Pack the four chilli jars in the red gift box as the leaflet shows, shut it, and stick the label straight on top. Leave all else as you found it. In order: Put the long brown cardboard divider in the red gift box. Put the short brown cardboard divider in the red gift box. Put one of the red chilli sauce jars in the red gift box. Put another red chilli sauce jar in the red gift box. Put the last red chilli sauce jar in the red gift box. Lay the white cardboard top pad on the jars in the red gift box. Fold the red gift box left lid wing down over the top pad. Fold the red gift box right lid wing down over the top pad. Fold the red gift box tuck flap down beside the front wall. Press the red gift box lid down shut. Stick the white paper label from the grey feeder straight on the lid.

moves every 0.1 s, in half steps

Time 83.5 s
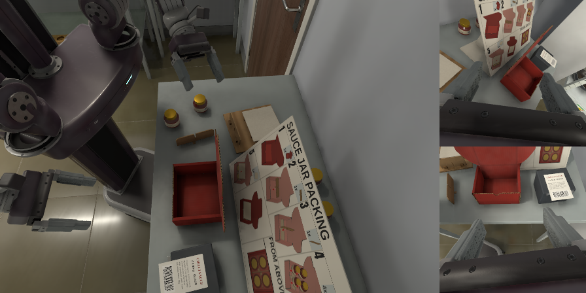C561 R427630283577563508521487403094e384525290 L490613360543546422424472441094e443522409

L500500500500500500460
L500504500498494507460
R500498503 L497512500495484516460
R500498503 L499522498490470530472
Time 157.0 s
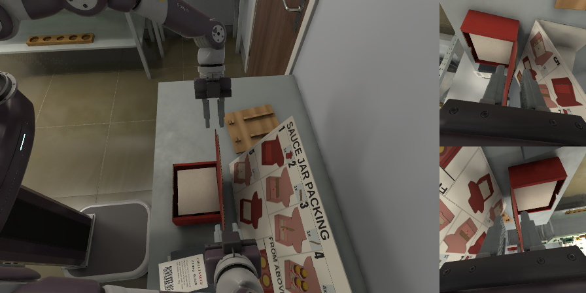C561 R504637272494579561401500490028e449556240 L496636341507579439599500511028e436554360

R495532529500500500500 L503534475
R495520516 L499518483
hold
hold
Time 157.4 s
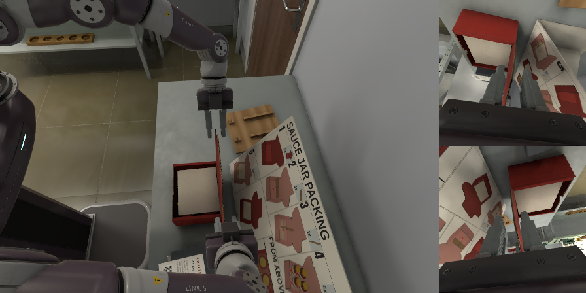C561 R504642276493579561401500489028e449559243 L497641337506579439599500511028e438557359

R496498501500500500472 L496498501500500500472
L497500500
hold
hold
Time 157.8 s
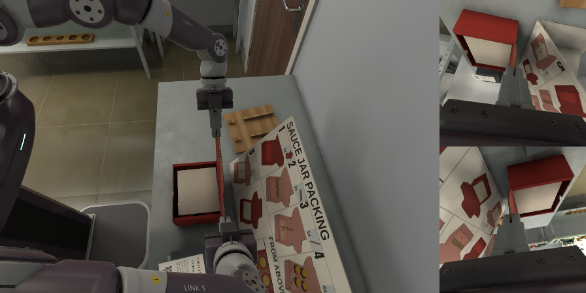C561 R504642276493579561401500489002e449559243 L497641337506579439599500511002e438557359

hold
hold
R493498500500516497500 L490498497500486497500
R484498499500532497500 L484498495500470497500
R476498501500544497500 L476498491499456496500
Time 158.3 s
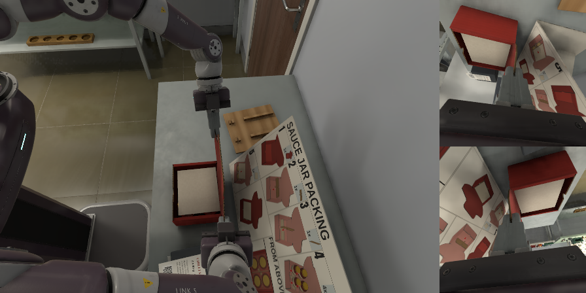C561 R503642276501579562400501500002e447554243 L496641337514579440598499521002e436552358

R472498503500552497500 L474498489499450496500
R470500507503558498500 L473500485499444496500
R470500510503562498500 L473500481499438496500
R467500515503566498500 L472500476498432497500
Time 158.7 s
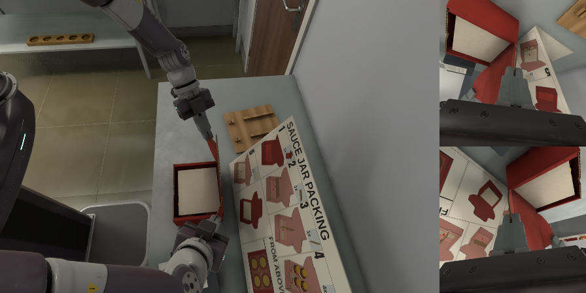C561 R498642277529577557409504541002e438543244 L491641335540577450580496559002e428540355

R466500518503570498500 L472500473498430497500
R469500521503570498500e421500545 L474500472498432497500e478490464
R471502525503566498500 L477502473498434497500
R477504523505554496500 L482502476498444497500
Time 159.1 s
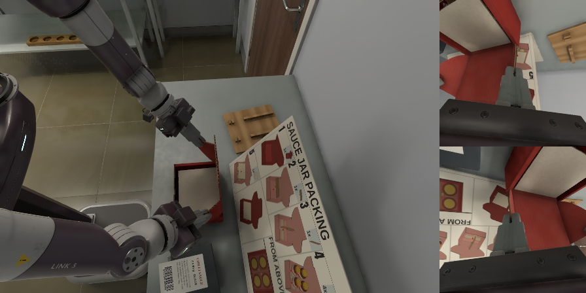C561 R492642280556575536443504582002e421542253 L486641330563574476540497592002e421536343

R481502517505538496500 L486502478498460497500
R485502517505530496500 L491502482498468497500
R488502517505530496500e480510523 L492502483498470497500
R485504519507532492500 L489504483497466492500
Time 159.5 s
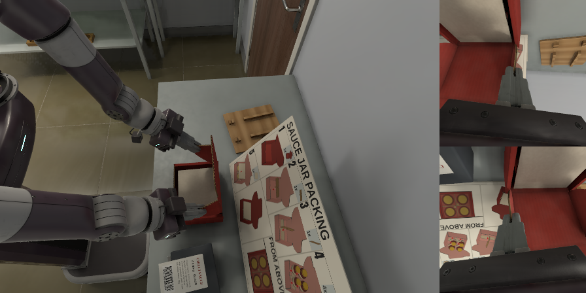C561 R489643283567572521468502595002e410547257 L484642327570571493512498599002e418537333

R480510523509540486500 L486508478495460484500
R473518518511538474500 L479516479497460472500
R468528507510522460500 L472526486500478460500
R466534501508506451500e530568553 L468532494505494451500
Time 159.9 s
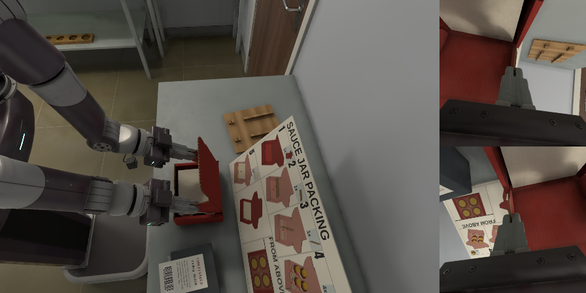C561 R485646286583556507493499600002e409552267 L480646323582556511487501599002e418546321

R469538499505498451500 L470536497507500450500
R474538499503498455500 L476534498506502455500
R479534499504498462500 L480530497505502461500
R483526498504498472500 L483522498505502471500
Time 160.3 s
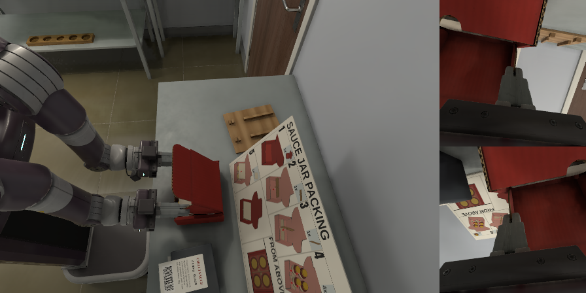C561 R480653286597523508492499600002e413572274 L475653323597523512487502599002e418571316

R489516498502498486500e525538523 L489510498e453542514
L494502499500500497500
hold
hold
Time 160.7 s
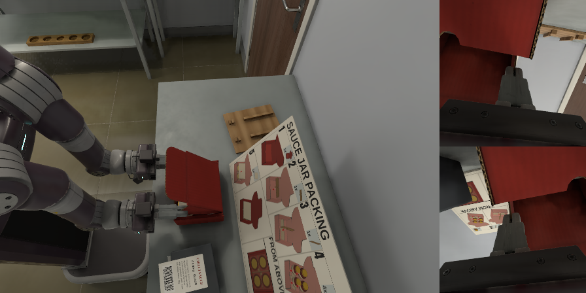C561 R479655286598516509491499600002e416577277 L474655323598517511488502599002e412577318

R494502499500500503520
R492500499500498503500
R479490499501486502500 L499498498
R462480496501474502500
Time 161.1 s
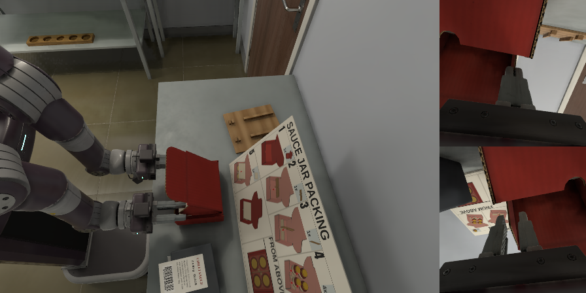C561 R477655286598517513487499599022e416576276 L474655323598517511488502599002e412577318

R454454495504468512500
R455428497507468522500
R459412499507472530500
R467406503510478533478
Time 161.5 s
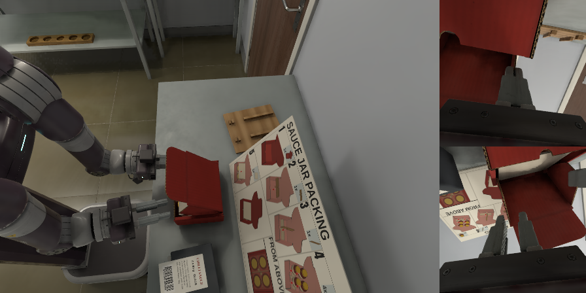C561 R467642285589530534467492594022e415556265 L474655323598517512488502599002e412577318

R481404512510478533500
R497406525509476531500
R519418541505476526500
R536438551506478521500
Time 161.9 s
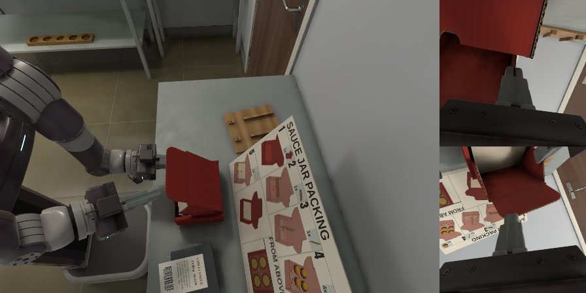C561 R466623290574546549456478587000e408530256 L474655323598517512488502599002e412577318

R540482550504486512500
R532522539
R501544522502498496500
R474552505503498490500
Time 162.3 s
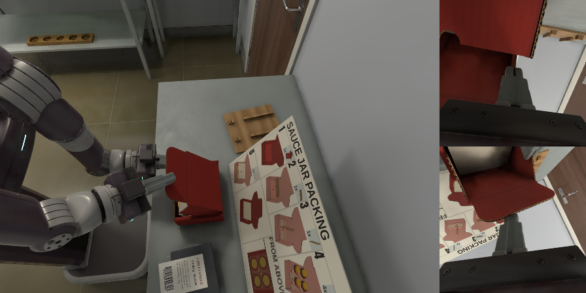C561 R472625297569549554452474584000e412532259 L474655323598517512488502599002e412577318

R470558497502500483500
R480562497502500476500e557584532
R492558499502500476500e562586528
R499548498501500482500 L500498500501500502518
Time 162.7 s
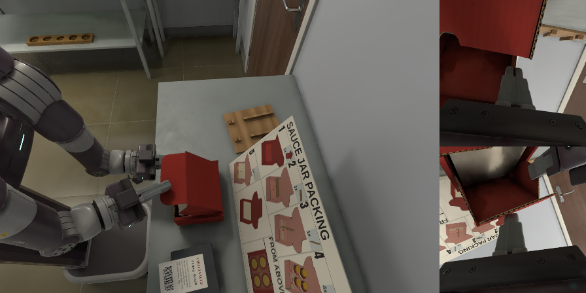C561 R469637297575537555448480583000e421547264 L474655323598516512488501599002e412577318

R500526500502500489500
R499506498 L493496498501502502500
L475496494501514502500e504494512
L461492495501528504500
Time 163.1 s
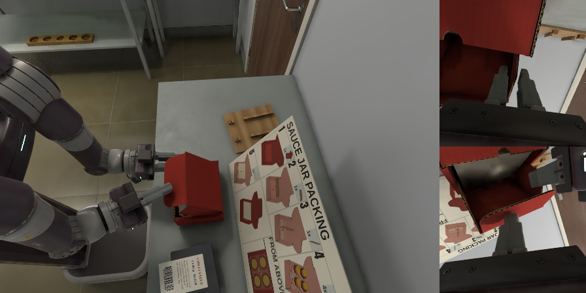C561 R469641297576532556447482583000e423553265 L472654322598517508492500600020e412576318

L470486513507540512500
L487478535513548520500
L501472544518552527500
L510470543521552527480
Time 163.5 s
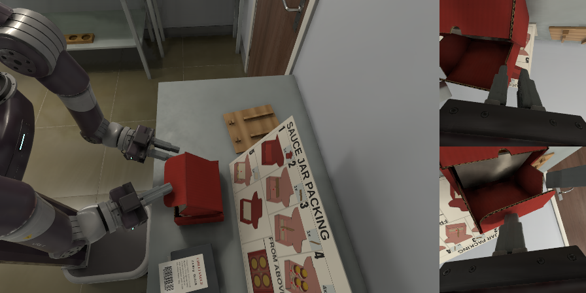C561 R469641297576533556447482583000e424553265 L469650327593531479524493597020e415564339

L526470528522554529500
L540472510523554530500
L558476494525552529500
L569478482525552529500
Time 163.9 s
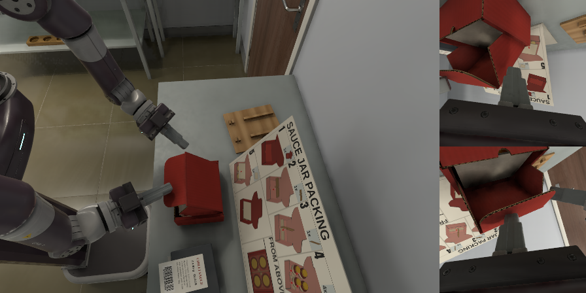C561 R469641297576533556447482583000e423553265 L477645330572553455560487579000e417548352

L573478477525552529500
L569480475525552529500
L558490458525550529500
L543504437523546527500
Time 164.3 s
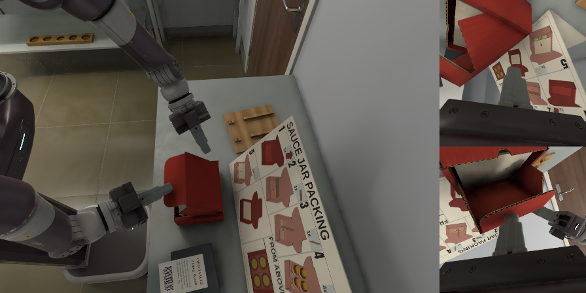C561 R469641297576533555447482583000e423553265 L492642324539574445587491549000e429544349

L521518421520538523500
L500526414515530516500
L493524428510520510500
L491518449505512506500
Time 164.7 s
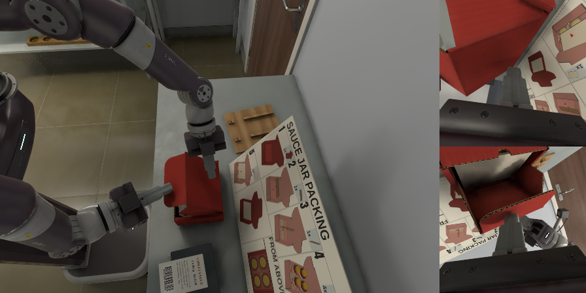C561 R469641297576533556447482583000e423553265 L495647307516584448596499527000e436550338

R500500500 L487516473502506503500
R499504498 L483514491
R499512498499500496500 L485508497
R500522500500500493500 L490504500
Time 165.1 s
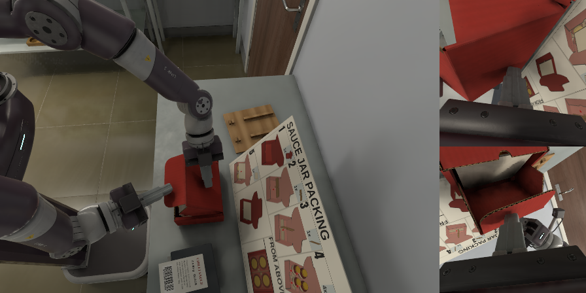C561 R469642297577532556447483583000e424555265 L492649304513585449597500525000e437551336

R503526500502500489500 L492504499
R507524500502500486500 L492504499
R511522502501502484500 L493504498
R513518500501502482500 L493504498
